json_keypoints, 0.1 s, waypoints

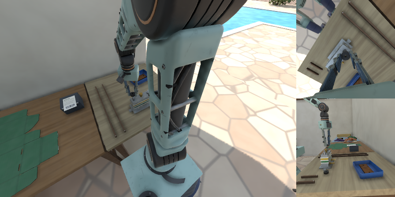R 393 -48 170, 1 0 -100, 60 80 1, 31. Camera -16 94 625, 54 -34 -77, -54 -84 0
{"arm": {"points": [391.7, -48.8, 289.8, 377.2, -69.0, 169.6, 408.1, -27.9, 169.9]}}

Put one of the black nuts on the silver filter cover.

{"arm": {"points": [389.6, -49.7, 289.6, 376.3, -66.9, 169.6, 402.4, -31.8, 169.7]}}
